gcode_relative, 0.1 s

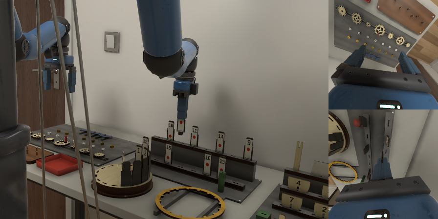R 582 -177 175, 0 1 -100, 100 -2 0, 3. L 565 296 224, 0 0 -100, 0 100 0, 94. Base. Camera -555 -462 455, 93 29 -22, 31 -95 6

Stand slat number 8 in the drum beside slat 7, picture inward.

T1 G91 G1 X-15.3 Y4.7 Z4.8 A0.0 B-0.2 C10.3 S0.0
